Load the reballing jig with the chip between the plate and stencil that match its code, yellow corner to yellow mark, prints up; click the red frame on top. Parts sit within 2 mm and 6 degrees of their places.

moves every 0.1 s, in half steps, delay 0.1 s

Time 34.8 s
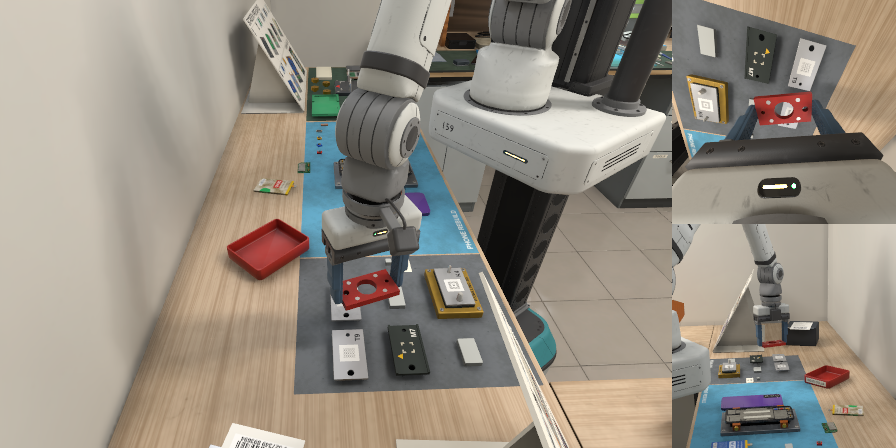C537 R511603344499600500411499454077e541465386

R562498528500432500500
R563498525500434500500
R563500525502434499500
R562502528501434497500
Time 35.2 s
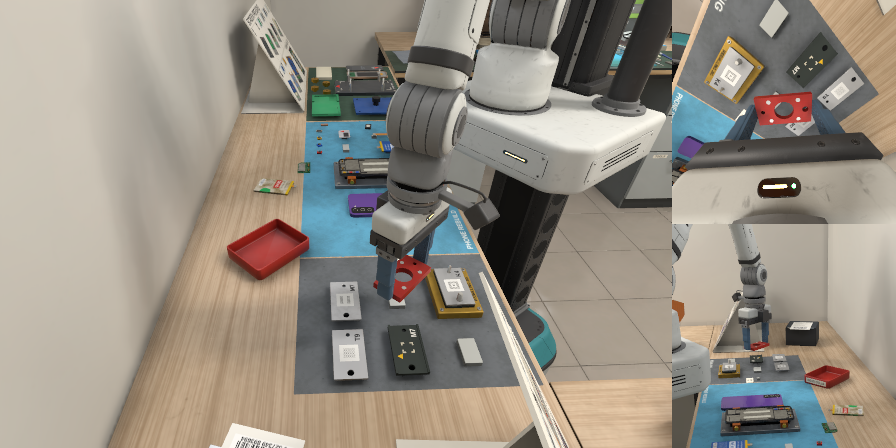C537 R524603350499600500443499418077e548461387

R562508528501434497500
R564514527499438498500
R556522524500448500500
R545526520500460500500
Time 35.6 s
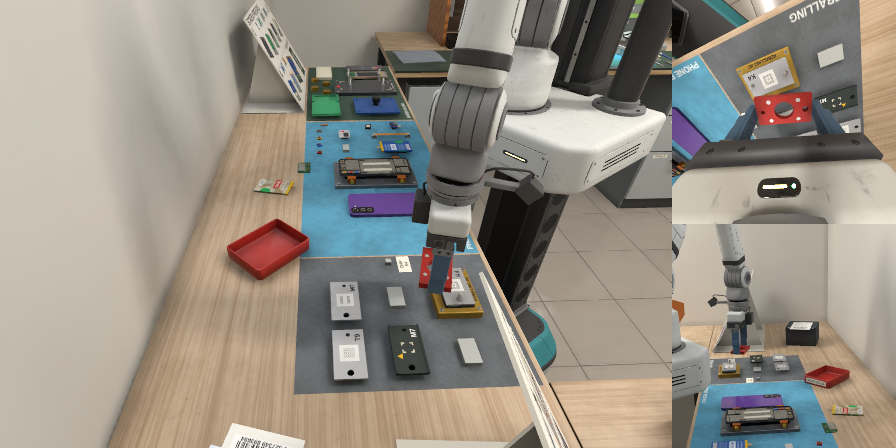C537 R539606356500600500490500401077e553460385

R531526514500474500500
R520520508499486498500
R511510504
hold
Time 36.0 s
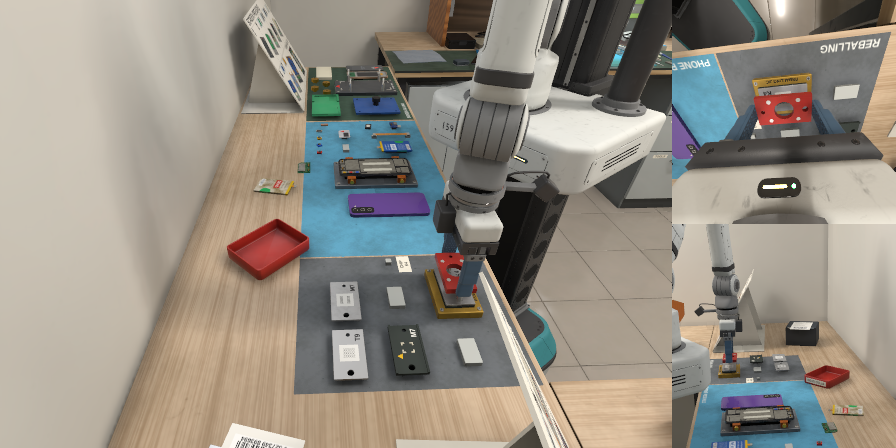C537 R543610358500600500503500400077e554462382

R500500500
hold
hold
R500502500
R500504500500498500500
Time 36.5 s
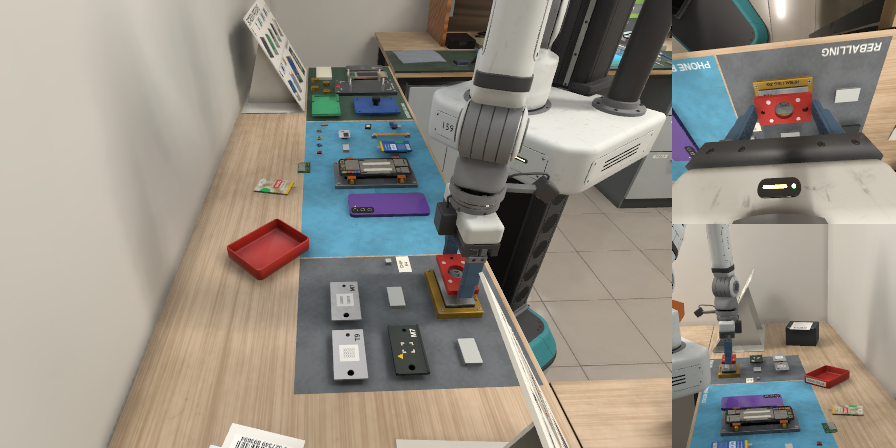C537 R544610358500600500502500400077e554462382

R500508500
R500510500
R500512500
R500510500
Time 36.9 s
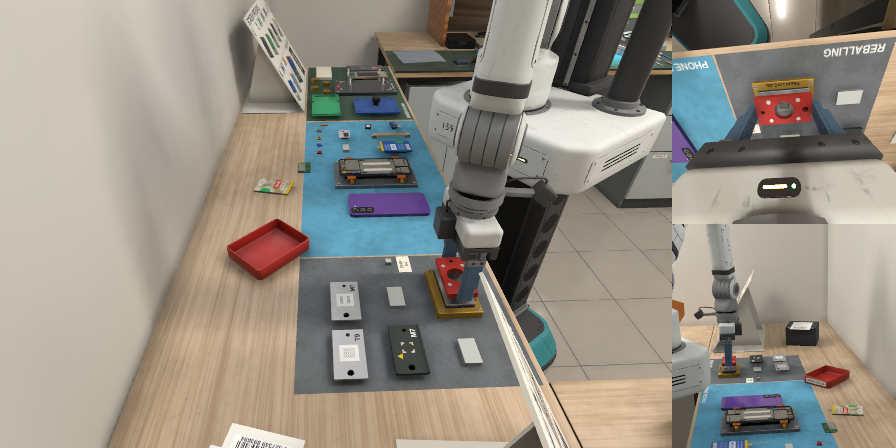C537 R544613358500600500503500400077e553464381

R500510500
R500510500
R500512500
R500512500
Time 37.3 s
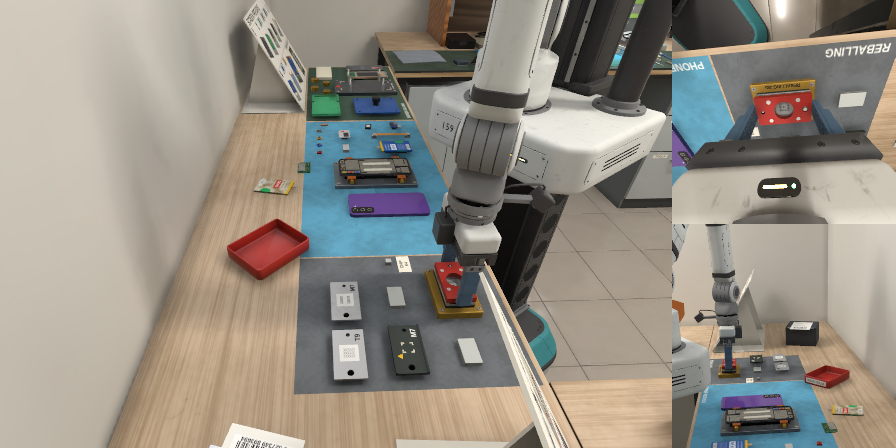C537 R544615358500600500503500400077e552466379

R500512500
R500516500
R500520500
R500524500
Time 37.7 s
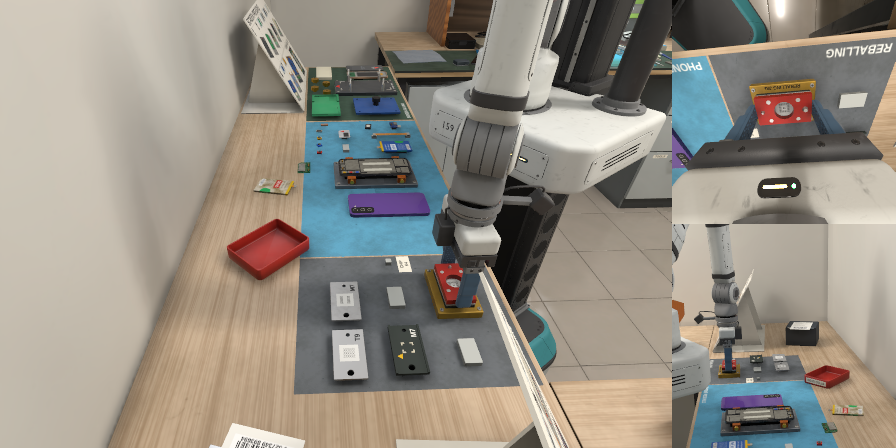C537 R544615358500600499503499400077e552466379

R499500498500500500500
hold
hold
hold
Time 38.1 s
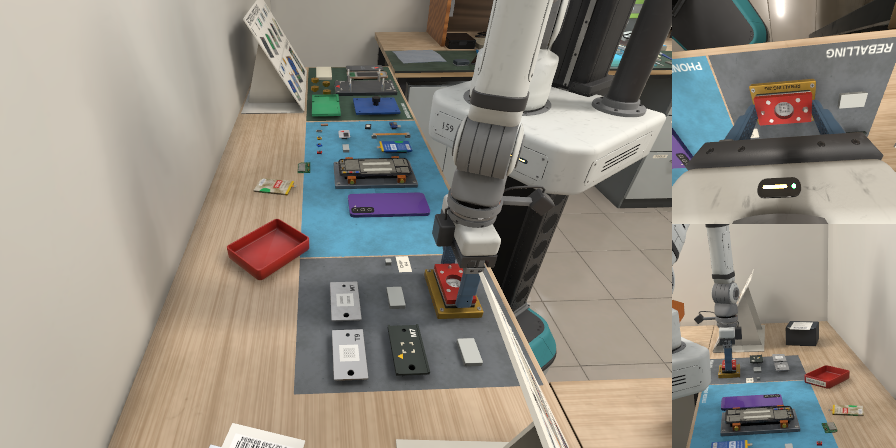C537 R544615358500600499503499400077e552466379

hold
R499500498500500500500
hold
R500498500
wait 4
R500498500502500499510
R500498500502500499508
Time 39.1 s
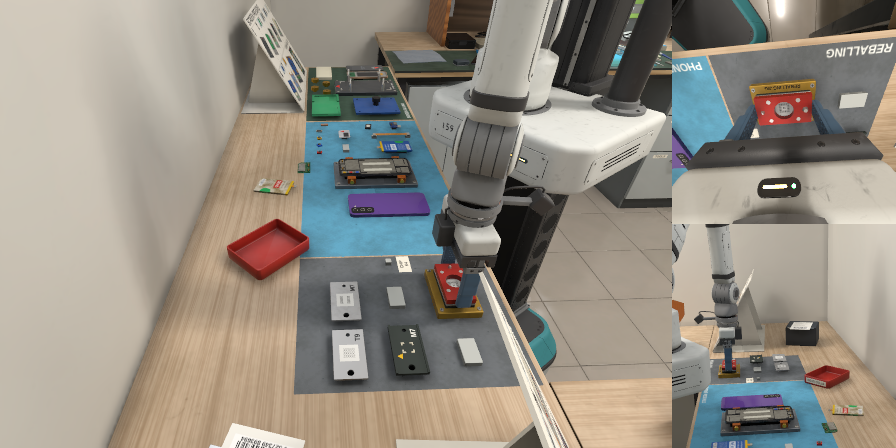C537 R544615358500600500503500400077e552466379

hold
hold
R498492501
R500476500
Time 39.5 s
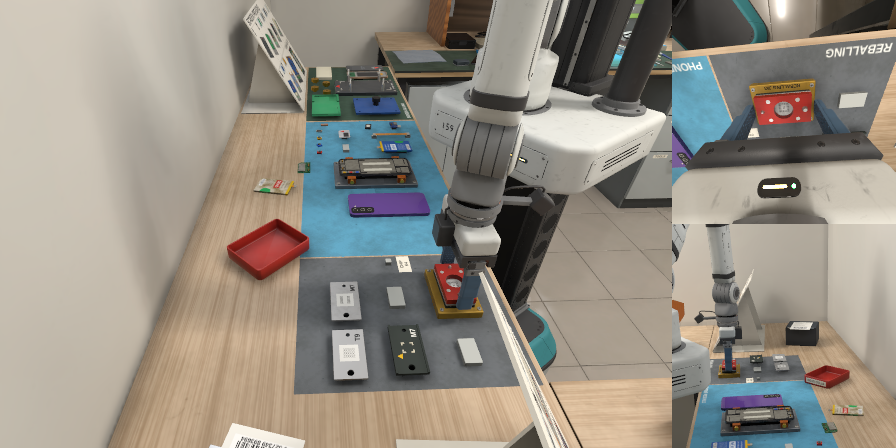C537 R543615358500600500503500400085e553466379

R503454505500500500525
R507430514
R510418526
R514422533
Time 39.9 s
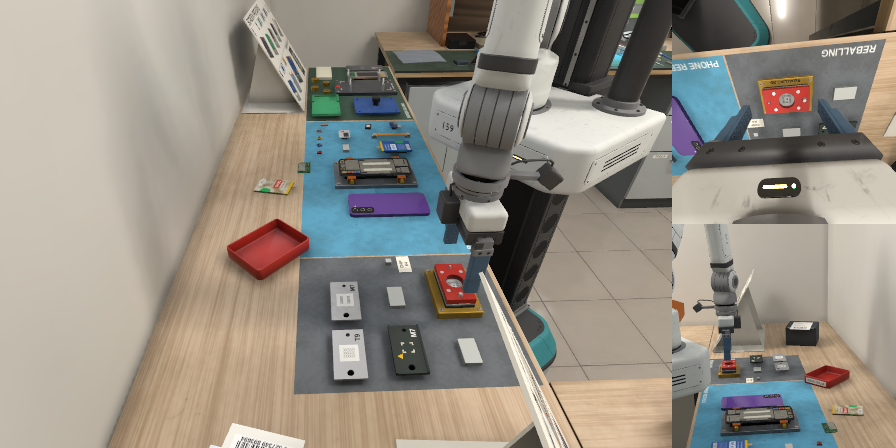C537 R545602361500600500503500400105e557455390

R515438531
R511458523
R507476514
R503490507
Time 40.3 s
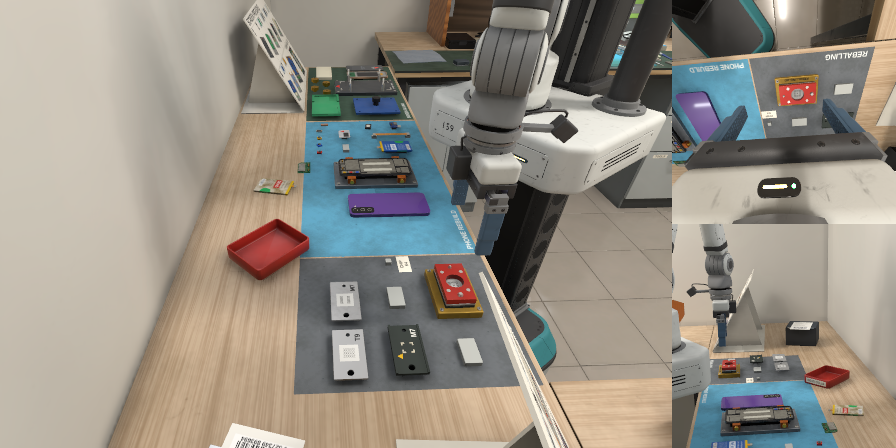C537 R547592366500600500503500400110e562447400

hold
hold
hold
hold
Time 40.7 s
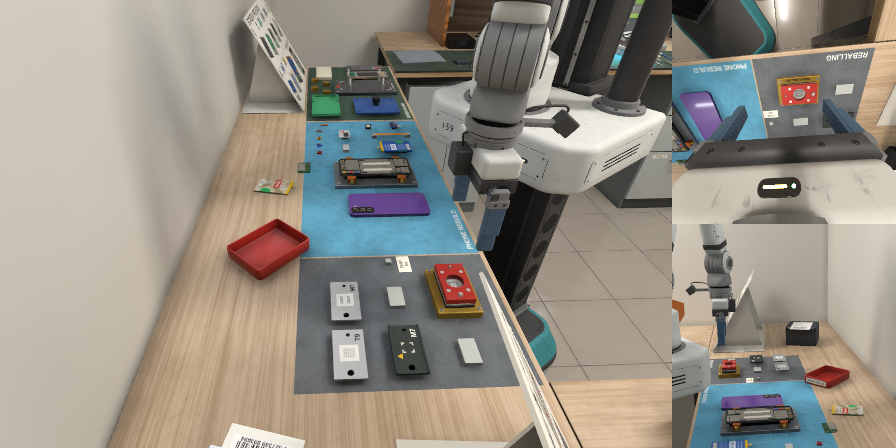C537 R547591366501600500503500400110e562447400

hold
hold
hold
hold
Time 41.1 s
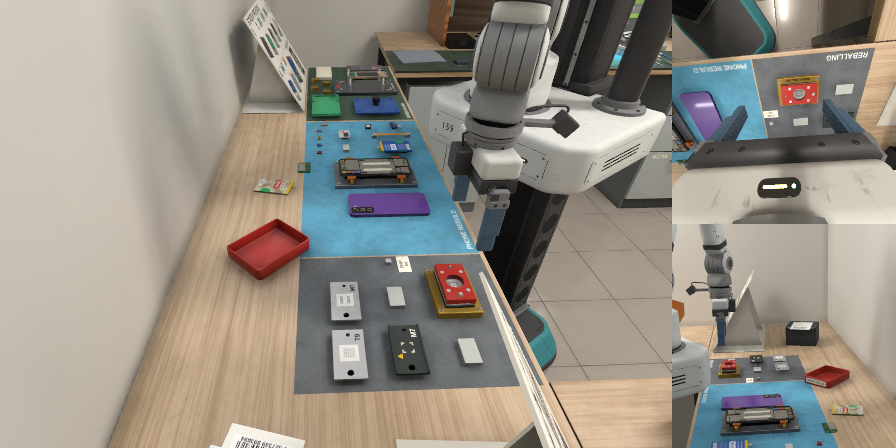C537 R547591366501600500503500400110e562447400

done
